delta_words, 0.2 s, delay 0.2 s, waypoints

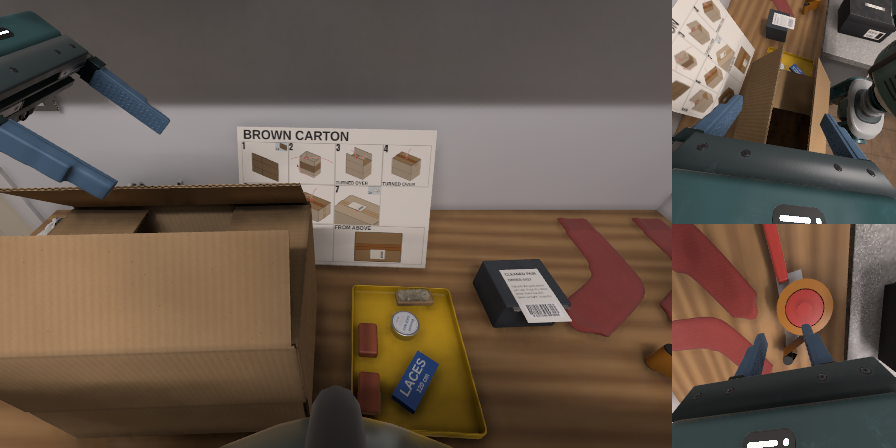R 648 401 226, 14 99 3, 8 2 -100, 49. L -200 143 271, 67 74 2, 2 1 -100, 110. Base. Head 0 42. Camera 547, 0 67 74, 100 0 0

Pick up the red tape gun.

R right 90 down 28 near 6 tipaway 1 ccw 1 tipright 9 L right 1 away 1 tipaway 0 B499500500 E504500
